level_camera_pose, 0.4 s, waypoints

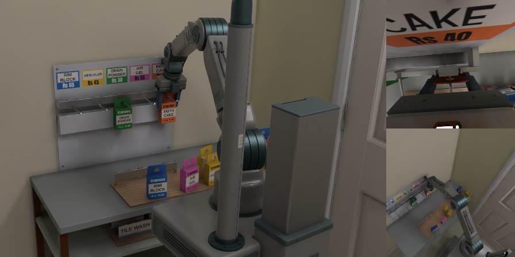R -80 590 1872, -13 97 22, 87 0 50, 62. Base. Camera 818, 1 34 94, 100 -3 0
R480647718487597522587500550062 B500500500

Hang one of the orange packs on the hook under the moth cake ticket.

R488644705490597524593500537075
